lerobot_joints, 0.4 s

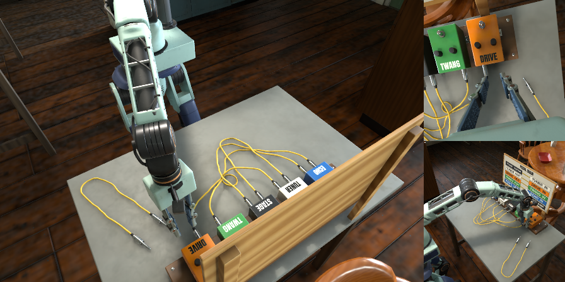R joints 23 59 4 59 0 53 -24, 687 -234 92, 18 0 -98, 5 -100 1, 34. Torso joints 391. Base. Camera 1004 -338 769, -56 35 -75, 55 83 -2
{"j1.pos": 23.2, "j2.pos": 59.1, "j3.pos": 4.2, "j4.pos": 58.9, "j5.pos": 0.3, "j6.pos": 52.7, "j7.pos": -24.4, "grip.pos": 25, "t1.pos": 390.5, "forward.pos": 0.0, "left.pos": 0.0, "turn_left.pos": 0.0}

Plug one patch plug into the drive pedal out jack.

{"j1.pos": 36.5, "j2.pos": 58.8, "j3.pos": 9.8, "j4.pos": 61.2, "j5.pos": -1.0, "j6.pos": 54.4, "j7.pos": -49.4, "grip.pos": 25, "t1.pos": 390.5, "forward.pos": 0.0, "left.pos": 0.0, "turn_left.pos": 0.0}
